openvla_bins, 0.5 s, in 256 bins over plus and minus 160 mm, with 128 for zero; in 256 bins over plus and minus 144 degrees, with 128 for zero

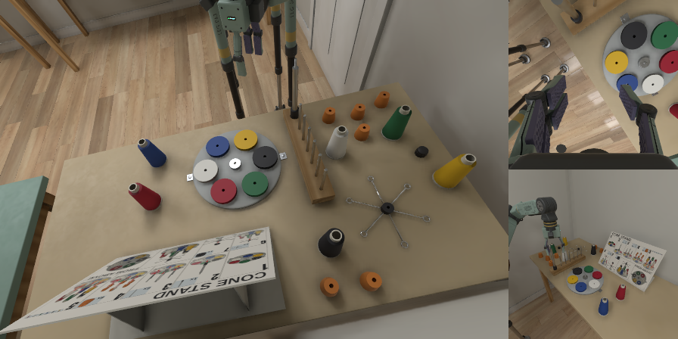R -16 -272 599, 12 48 87, -34 84 -42, 71. Base. Camera 646, -13 -48 -87

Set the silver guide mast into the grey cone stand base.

206 123 120 124 112 98 80 128 128 128
